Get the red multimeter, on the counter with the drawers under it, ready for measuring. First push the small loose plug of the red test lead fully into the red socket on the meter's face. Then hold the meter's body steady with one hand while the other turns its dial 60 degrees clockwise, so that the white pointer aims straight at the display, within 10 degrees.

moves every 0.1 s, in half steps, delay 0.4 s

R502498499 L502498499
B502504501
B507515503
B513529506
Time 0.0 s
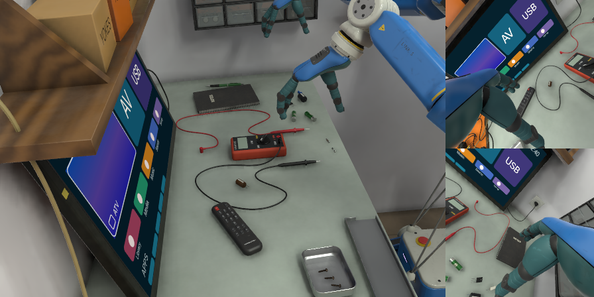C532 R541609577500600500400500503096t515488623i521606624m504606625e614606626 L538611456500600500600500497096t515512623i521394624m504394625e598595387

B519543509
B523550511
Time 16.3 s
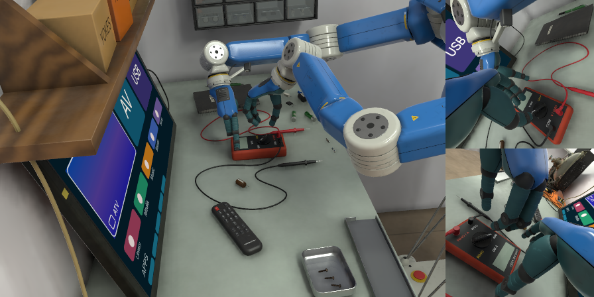C532 R498657513516599500501500400072t515488623i515606624m506543574e566613556 L517647512500600499590499456026t515474624i521433625m504433625e560610419

hold
hold
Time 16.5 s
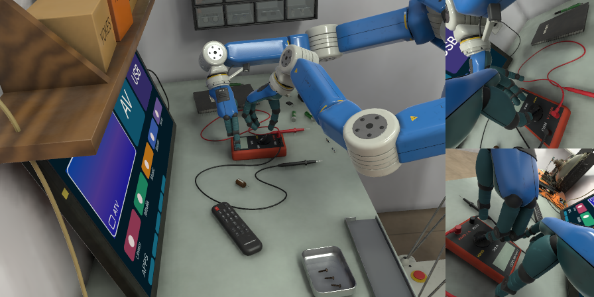C532 R498657513516599500502500400072t515488623i515606624m506543574e565612555 L516652513500600500588500453026t515474624i521433625m504433625e561611421

hold
hold
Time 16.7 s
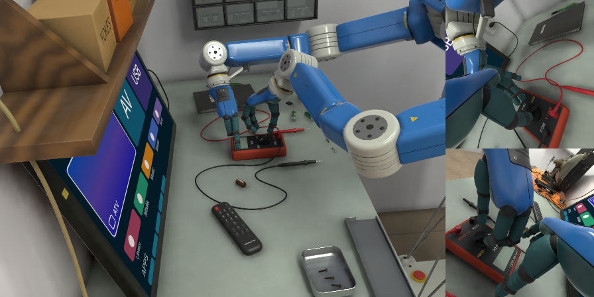C532 R498657513516599500502500400072t515488623i515606624m506543574e565612555 L516653514500600500587500451026t515474624i521433625m504433625e561612421

R503498497
L503494497
L504494495
R503496497
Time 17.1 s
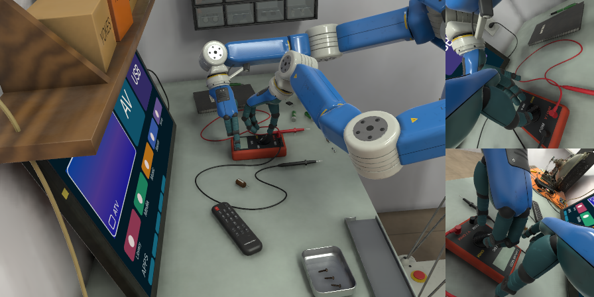C532 R498657513516599500502500400072t515488623i515606624m506543574e565612555 L516654514500600500587500451026t515474624i521433625m504433625e561612421

hold
hold
hold
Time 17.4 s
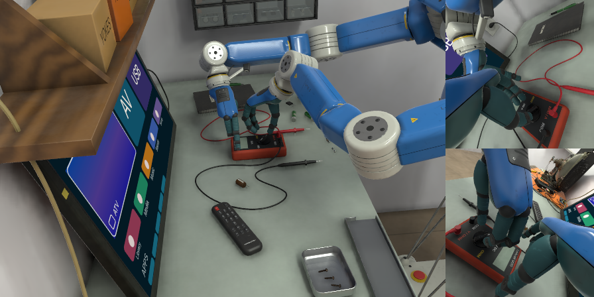C532 R498657513516599500502500400072t515488623i515606624m506543574e566612555 L516653513500600500587500451026t515474624i521433625m504433625e561612420

hold
hold
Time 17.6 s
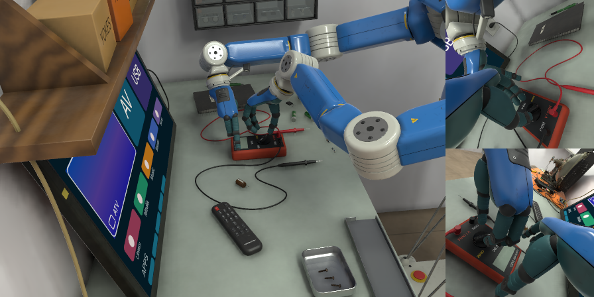C532 R498657513516599500502500400072t515488623i515606624m506543574e566612555 L517653513500600500587500451026t515474624i521433625m504433625e561612420

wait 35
R502510499 L501504498
R502524499 L501514498
R503534497 L501520498
R501532496 L502518499
R503526497 L502514499
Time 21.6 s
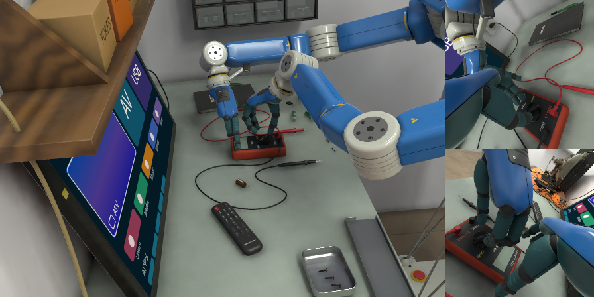C532 R498657513516599500502500400072t515488623i515606624m506543574e566612555 L516653513500600500587500451026t515474624i521433625m504433625e561612420

R502518499 L502510499500502500500
R502508499
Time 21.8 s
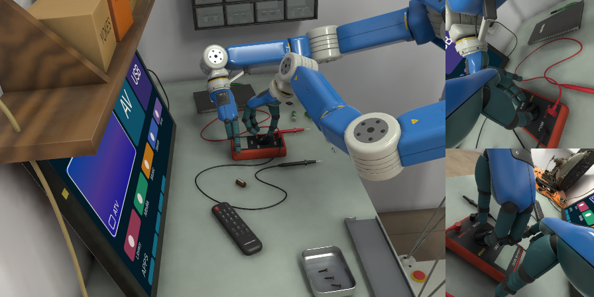C532 R498660513516599500502500400072t515488623i515606624m506543574e566613555 L516655513500600500587500451026t515474624i521433625m504433625e562613420

hold
hold
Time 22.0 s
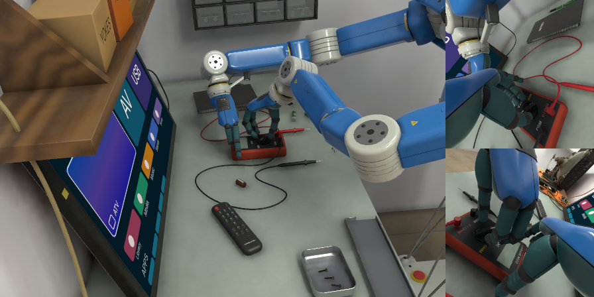C532 R498664513516599500502500400072t515488623i515606624m506543574e566615553 L516658513500600500587500451026t515474624i521433625m504433625e562615420

hold
Rt500506502i500494502 Lt500496500i500503500m500504500
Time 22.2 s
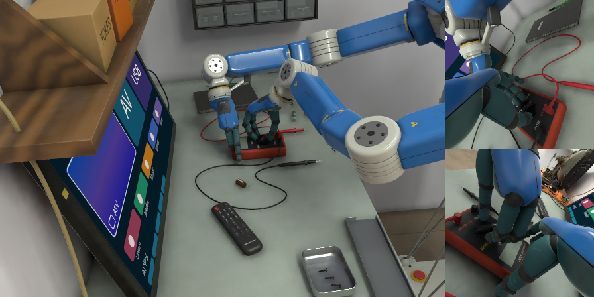C532 R498666513516599500502500400072t515488623i515606624m506543574e566616553 L516659513500600500587500451026t515474624i521433625m504433625e562615420

Rt500513502i499487502 Lt500495500i500504500m500505500
Rt500510503i500489503m500500499 Li500504500m500505500
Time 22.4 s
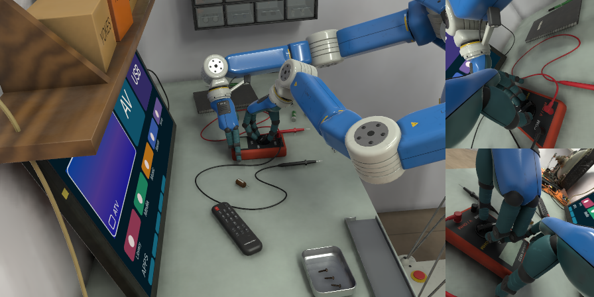C532 R498666513516599500502500400072t515488623i515606624m506543574e566616553 L516659513500600500587500451026t515474624i521433625m504433625e562615420

Rt500508500i500494500m500501500 Lt500496500i500505500m500505500
Rt501500500i500499500 Lt500496500i500505500m500505500
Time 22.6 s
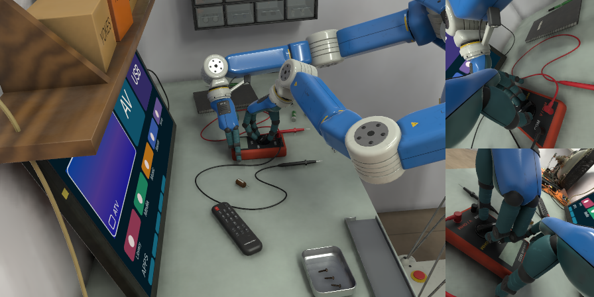C532 R498666513516599500502500400072t515488623i515606624m506543574e566616553 L516659513500600500587500451026t515474624i521433625m504433625e562615420

Rt500507501i500492501m500500498 Lt500496500i500505500m500505500
Rt500512502i500486502m500500497 Lt500496500i500505500m500506500
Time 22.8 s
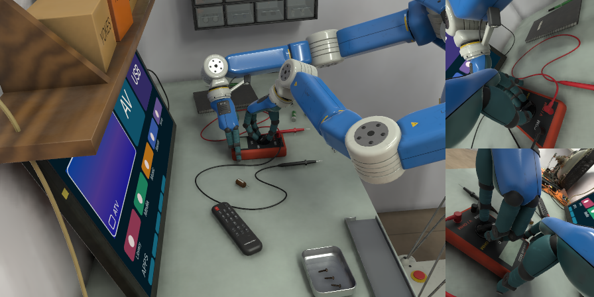C532 R498666513516599500502500400058t515497625i515596626m506543574e566616553 L516659513500600500587500451018t515470624i521436625m504437625e562615420

Rt500514502i501485502m500500497 Lt500496500i500505500m500506500
Rt500514501i501485501m500500497 Lt500496500i500505500m500501499
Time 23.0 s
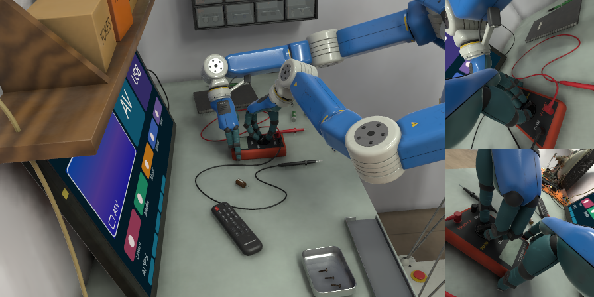C532 R498666513516599500502500400057t515498625i515596626m506544574e566616553 L516659513500600500587500451013t515468624i521439625m504440626e562615420

Rm500500497 Lt500499500i500501500m500502499
Rt500514501m500500497 Lt501493498i500504498m500504498
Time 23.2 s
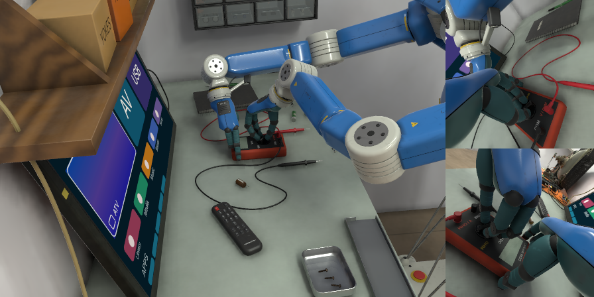C532 R498666513516599500502500400056t515498625i515594626m507544572e566616553 L516659513500600500587500451008t515465624i521442625m504443626e562615420

Rm500500497 Lt501487495i499508496m500506497
Lt502485494i499510496m500507497
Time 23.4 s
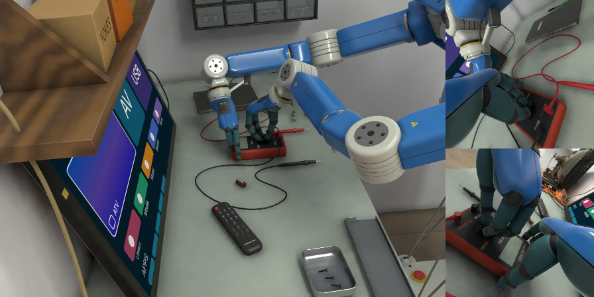C532 R498666513516599500502500400055t515499625i515594626m507544571e566616553 L516658513500600500587500451005t515464625i521444626m504444626e562615421

Rm500500497 L503498497500510500500
L501498496500526500500t501485495m501507497
Rm500500497 L501498496500544500500t501486495i500510496
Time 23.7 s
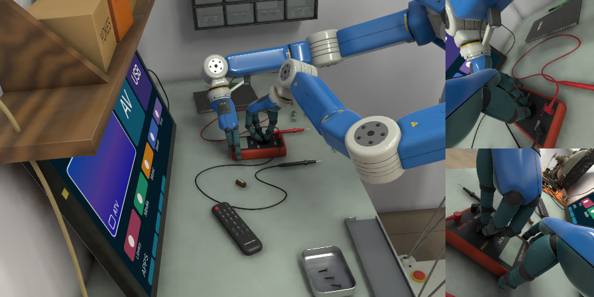C532 R498666513516599500502500400055t515499625i515593626m507544568e566616553 L516658513500600500587500451004t515463624i521444625m504444626e562615421

L501498498500560500500
L502498499500572500500
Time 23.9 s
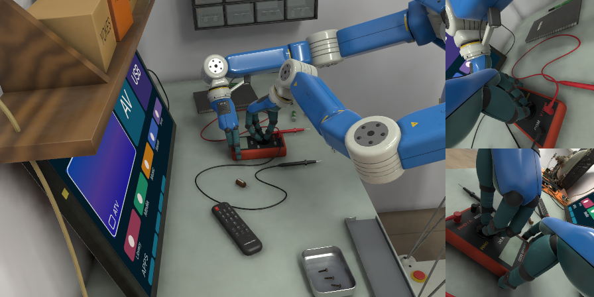C532 R498666513516599500502500400055t515499625i515593626m507544567e566616553 L516659513500600500587500450003t515462624i521445625m504445626e562615421

Rm500501499 L503498497500580500500
L501498498500580500500
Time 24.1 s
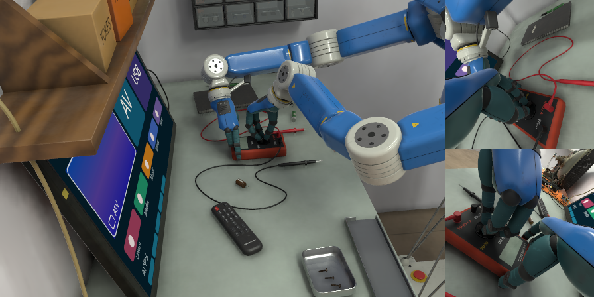C532 R498666513516599500502500400055t515499625i515593626m507544565e566616553 L516659513500600500580500441002t516462624i521444625m504445625e562615419

L501498498502574501500
L501498498502562501500
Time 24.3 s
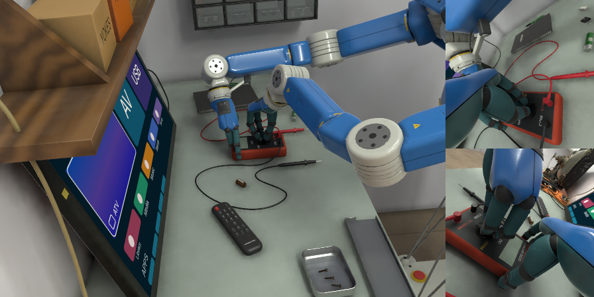C532 R498666513516599500502500400055t515499625i515593626m507544564e566616553 L516659513500600500560500420002t516462624i522445625m505445625e562614417

L501498498500546500500
L502498499500528500500
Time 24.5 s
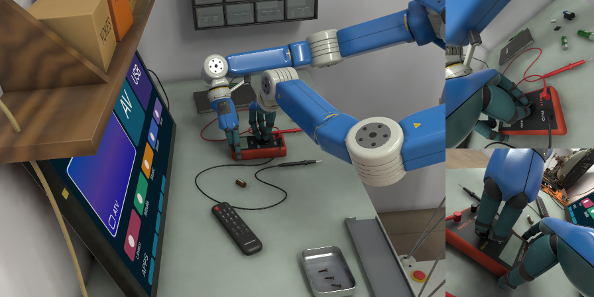C532 R498666513516599500502500400055t515499625i515593626m507545563e566616553 L516659513500600499534499406002t516463624i522445625m505446625e561613417

hold
hold
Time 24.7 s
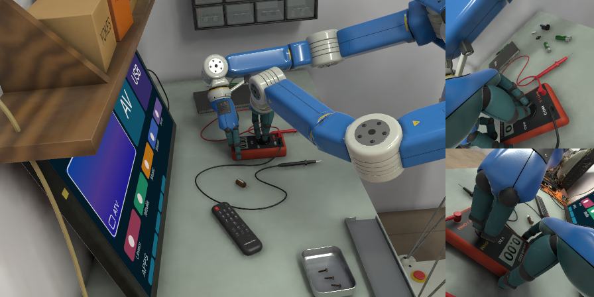C532 R498666513516599500501500400055t515499625i515593626m507545563e566616553 L516659513500600500512500401002t516463624i522445625m505446625e561612420

hold
Rt500508501i500492501 L501496496t500491497i499506498m500504499
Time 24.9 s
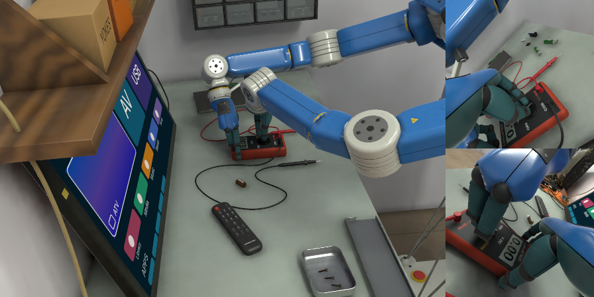C532 R498666513516599500502500400055t515499625i515593626m507545563e566616553 L516658513500600500501500400002t516463624i522445625m505445625e562612422

R502494499t500501500i500499500 L501494496t500498500i500501500m500501500
R502492499t500498500i500502500 L501492496t500502500i500498500m500498500
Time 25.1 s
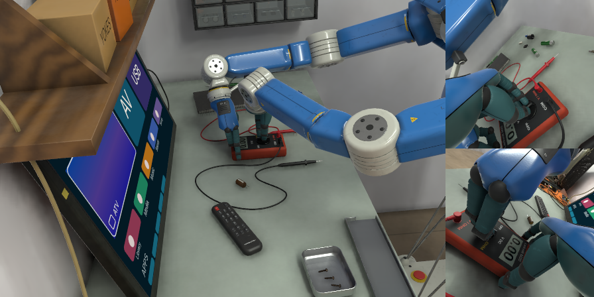C532 R498666513516599500502500400055t515499625i515593626m507545563e566616553 L516659513500600501500501400002t516463624i522445625m505445625e562612422

R502488499t500496500i500503500 L501490498t500504500i500497500m500497499
R502478499t500493499i500508499m500500502 L502480499t500508500i500492500m500490500
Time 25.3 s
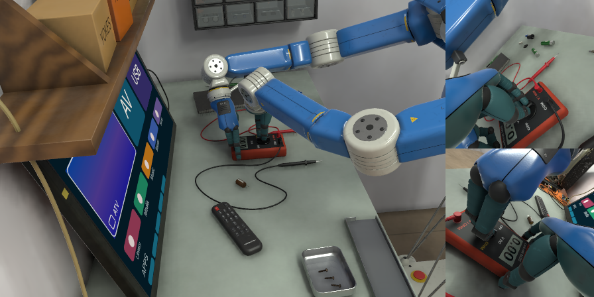C532 R498666513516599500502500400055t515499625i515593626m507545563e566616553 L516659513500600500500500400002t516463624i522445625m505445625e562612423

R502468499t500493498i500509498m500499505 L504470499t500520500i500480500m500482499
R502454499m500500506 L504456495t499519500i500480500m500485499
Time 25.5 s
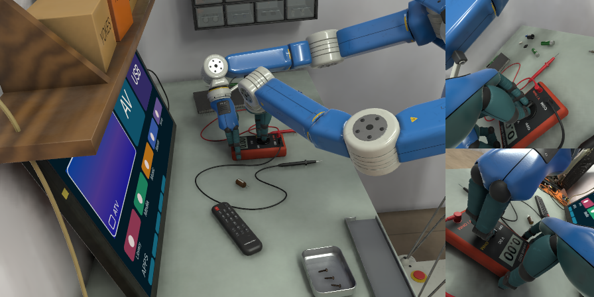C532 R498666513516599500502500400057t515497625i515595626m507545563e566616553 L516658513500600500500500400005t516464624i522444626m505444626e561612422

R504442501t501496499m500500506 L505446489i499486500m500486500
R506426508m500500506e499468518 L510438472
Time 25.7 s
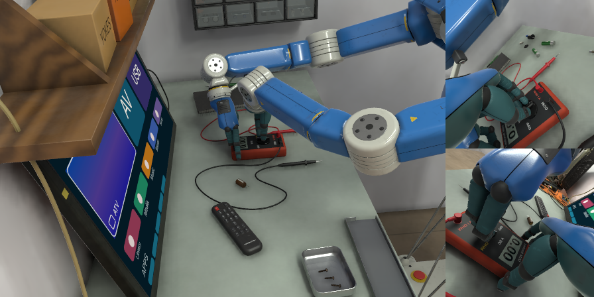C532 R498665513516599500502500400061t515495625i515597626m507545563e566615553 L516658513500600500500500400008t516465624i522442625m505443625e561612422

R508420521m500499505 L516438453e489478451
R512420539 L520442437i500499500e492480435
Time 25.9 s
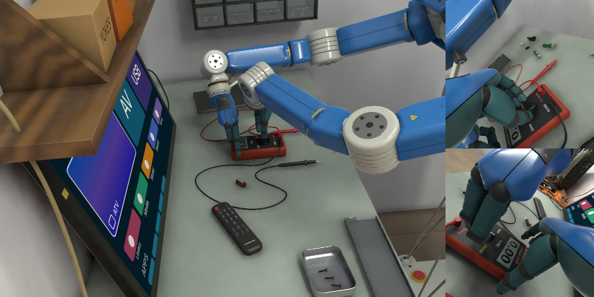C532 R498660513516599500502500400069t515490624i515604624m507544567e566614554 L516653513500600500500500400037t516480624i522427626m505429625e561610422

R515432548 L522450433m499499500
R514444552 L520462437
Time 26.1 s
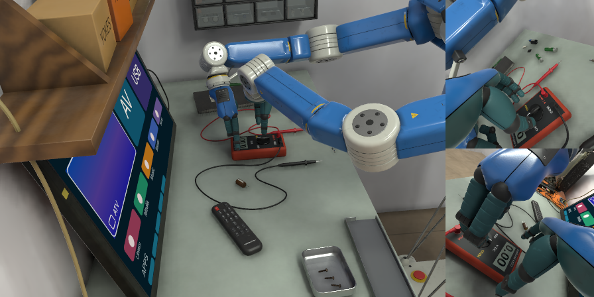C532 R498654514516599500502500400071t515488623i515603624m507544571e566611556 L517647511500600500500500400048t515485624i521422626m505422626e560608419

R514454546 L518468447
R510464536 L514474458
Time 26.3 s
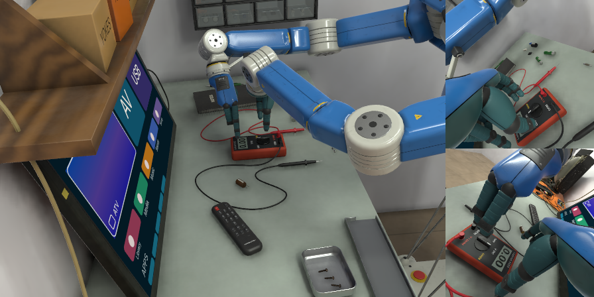C532 R499647516516599500502500400071t516488623i515603624m507544573e566609558 L518643507500600500500500400049t515486624i521421626m505421626e559606416

R509474528 L510478467
R506484514 L508488481
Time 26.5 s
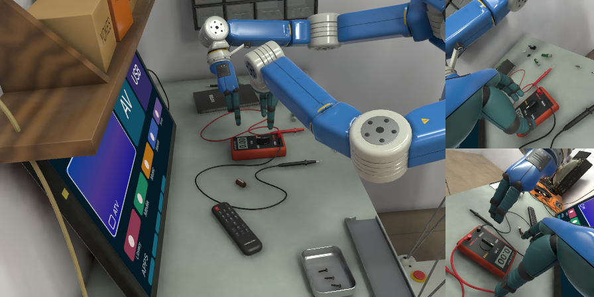C532 R500640523516599500502500400071t516488623i515603624m507543574e567605563 L521637499499600501500501400050t515486624i521421626m504421626e559605405

L505494491
hold
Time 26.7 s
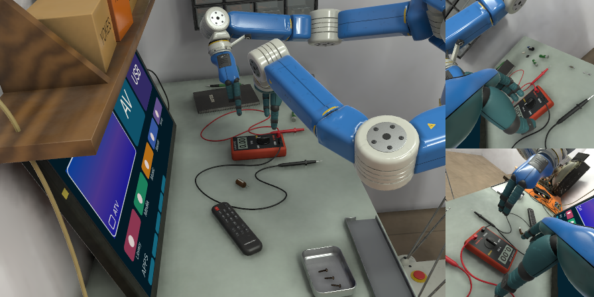C532 R501637526516599500502500400071t516488623i515603624m507543574e568604564 L522635495500600501500501400050t515486624i521421626m504420626e559605403

hold
hold
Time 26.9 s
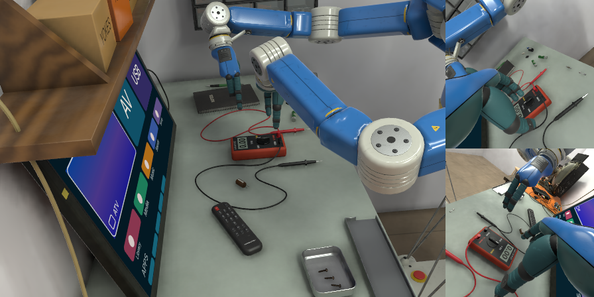C532 R501635529516599500502500400071t516488623i515603624m507543574e568603565 L523634492500600501500501400050t515486624i521421626m504420626e560604399

hold
hold
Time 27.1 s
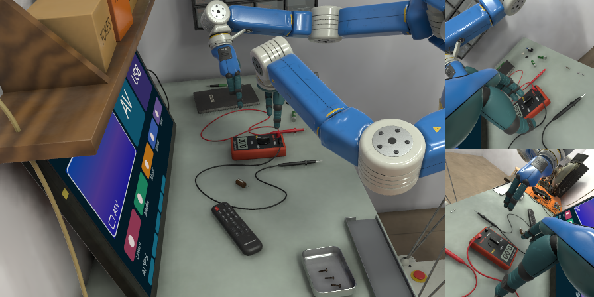C532 R502635529516599500502500400071t516488623i515603624m507543574e569602566 L523633492500600500500500400050t515486624i521421626m504420626e560604399

hold
hold
